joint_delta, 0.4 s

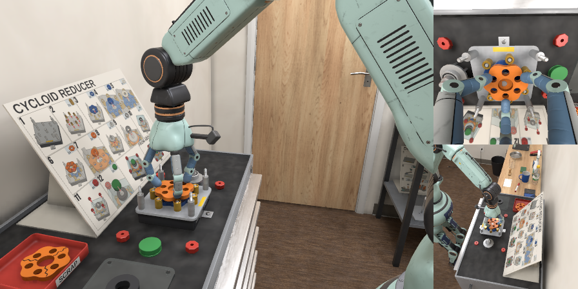R joints 20 23 99 2 53 -81, 466 -167 1033, 0 0 -100, 50 87 0, 58, tips 0 -35 145, 33 19 146, -33 19 146. Torso joints 304. Base. Camera 222 431 1380, 22 -90 -37, -97 -24 0

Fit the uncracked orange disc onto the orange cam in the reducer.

R501505502500493499485t500517494i476486490m524487491
